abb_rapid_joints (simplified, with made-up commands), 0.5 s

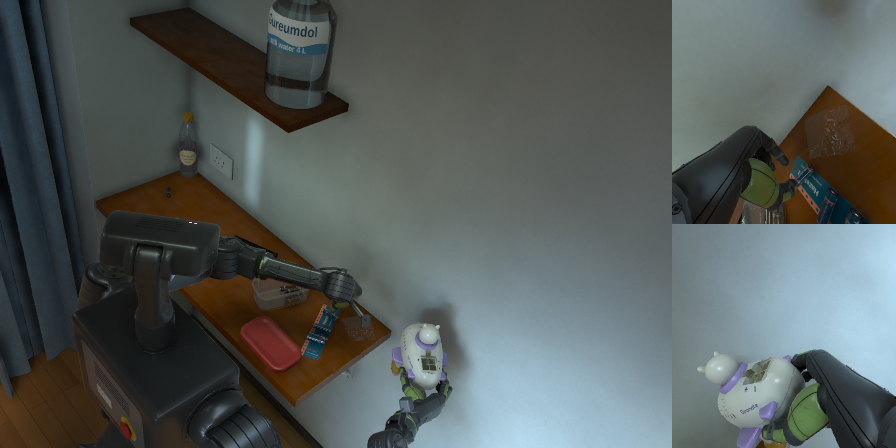R joints 4 53 -17 116 -5 -23 145, 542 -260 150, 66 74 -11, 74 -67 -5, 73, tips 15 3 125, 22 92 126, 5 90 125, -12 85 121, -28 104 102. L joints 72 8 -79 70 29 -92 54, 604 66 57, -4 39 -92, -100 -6 2, 10, tips 15 -29 124, 16 -65 125, 6 -44 75, -10 -40 67, -22 -39 59. Torso joints 398. Base. Camera -328 -639 1271, 61 49 -62, 71 -69 14
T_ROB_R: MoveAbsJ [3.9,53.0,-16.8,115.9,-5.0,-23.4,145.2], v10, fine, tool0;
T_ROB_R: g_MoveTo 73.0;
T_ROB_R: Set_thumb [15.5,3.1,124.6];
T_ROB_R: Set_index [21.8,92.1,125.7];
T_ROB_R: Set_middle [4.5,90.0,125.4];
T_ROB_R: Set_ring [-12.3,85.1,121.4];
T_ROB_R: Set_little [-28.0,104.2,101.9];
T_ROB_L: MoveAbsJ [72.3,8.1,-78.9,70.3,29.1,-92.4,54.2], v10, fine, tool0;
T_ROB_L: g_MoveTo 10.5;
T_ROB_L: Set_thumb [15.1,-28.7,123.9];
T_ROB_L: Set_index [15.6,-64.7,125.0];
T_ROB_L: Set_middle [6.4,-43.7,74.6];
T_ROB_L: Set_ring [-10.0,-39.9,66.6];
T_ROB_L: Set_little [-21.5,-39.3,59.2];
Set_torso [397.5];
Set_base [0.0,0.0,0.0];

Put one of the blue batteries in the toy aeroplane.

T_ROB_R: MoveAbsJ [3.7,52.7,-16.7,115.7,-5.2,-23.0,145.3], v10, fine, tool0;
T_ROB_R: g_MoveTo 58.4;
T_ROB_R: Set_thumb [21.2,57.2,111.6];
T_ROB_R: Set_index [20.7,55.2,120.7];
T_ROB_R: Set_middle [5.5,69.9,122.4];
T_ROB_R: Set_ring [-12.3,85.0,121.4];
T_ROB_R: Set_little [-28.1,104.8,101.3];
T_ROB_L: MoveAbsJ [70.1,7.4,-81.4,67.9,27.9,-88.8,56.4], v80, fine, tool0;
T_ROB_L: g_MoveTo 11.2;
T_ROB_L: Set_thumb [15.2,-28.7,124.0];
T_ROB_L: Set_index [15.5,-65.0,125.1];
T_ROB_L: Set_middle [6.4,-43.7,74.7];
T_ROB_L: Set_ring [-10.0,-39.9,65.6];
T_ROB_L: Set_little [-21.1,-39.4,58.9];
Set_torso [398.7];
Set_base [0.0,0.1,0.0];
